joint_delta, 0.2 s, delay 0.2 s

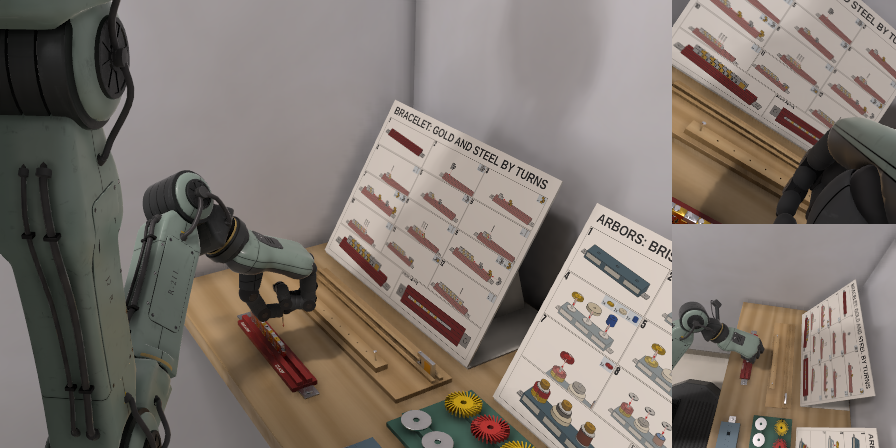R joints -56 -8 127 -35 -95 50, 387 259 73, 8 0 -100, 99 -7 8, 0, tips 22 47 129, 25 63 131, 8 52 83, -13 49 74. Torso joints 650. Camera -12 -724 756, 39 80 -45, 89 -45 -2

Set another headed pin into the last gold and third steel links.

R482501498497488513500t501504498i500496497m500500500r500500500
